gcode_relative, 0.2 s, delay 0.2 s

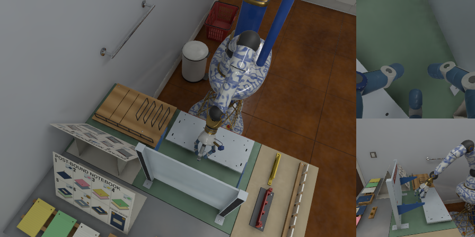R 652 55 99, 57 0 -82, 41 -87 28, 34, tips 0 -25 147, 21 13 147, -21 12 147. Base. Camera 1087 129 1264, -44 -20 -88, -43 90 1

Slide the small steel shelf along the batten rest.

G91 G1 X2.6 Y1.3 Z-28.8 A0.0 B0.0 C0.5 S61.3
M100 (thumb) 0.0 -3.0 0.0
M100 (index) 2.6 1.5 0.0
M100 (middle) -2.7 1.6 0.0
